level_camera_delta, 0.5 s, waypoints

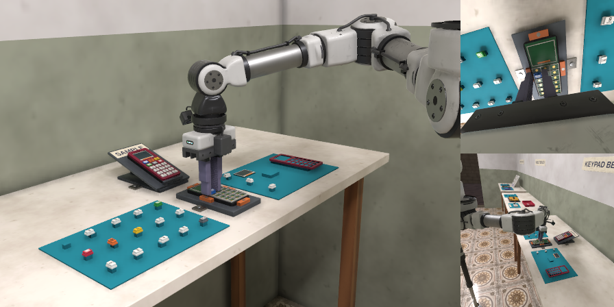R -44 349 928, 0 100 -1, 64 0 77, 19. Base. Camera 386, 0 29 96, 100 1 0

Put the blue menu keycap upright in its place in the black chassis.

R500502500502500503501
